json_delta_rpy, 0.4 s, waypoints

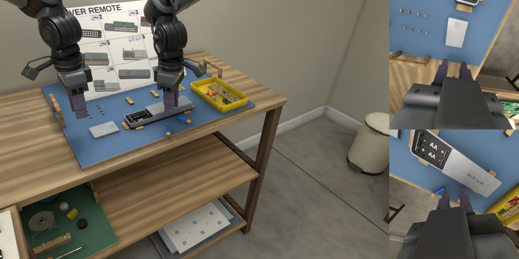R 221 -7 74, 0 0 -100, 66 -75 0, 27. L 277 241 109, 0 1 -100, -100 0 0, 31. Base. Camera -412 356 530, 65 -47 -60, -56 -83 4

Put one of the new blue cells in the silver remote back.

{"right": {"position": {"x": -17.9, "y": -35.7, "z": -11.6}, "rotation": {"roll": 0.1, "pitch": 0.0, "yaw": -16.0}}, "left": {"position": {"x": -0.3, "y": -0.3, "z": -0.2}}}
